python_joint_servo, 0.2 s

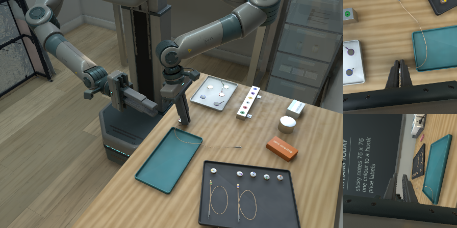R joints 65 -15 -100 59 64 15 95, 577 467 147, 17 98 0, 0 0 -100, 16. L joints 60 76 -81 118 63 -86 135, 448 519 17, 0 26 -97, 100 0 0, 5. Torso joints 710. Camera 1120 831 721, -65 -36 -67, -48 88 0
right.servo_j([1.131, -0.256, -1.745, 1.034, 1.124, 0.256, 1.666])
right.gripper.move(0.016)
left.servo_j([1.048, 1.334, -1.420, 2.061, 1.094, -1.497, 2.363])
left.gripper.move(0.005)
torso.move(0.710)

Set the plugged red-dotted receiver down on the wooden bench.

left.gripper.move(0.000)
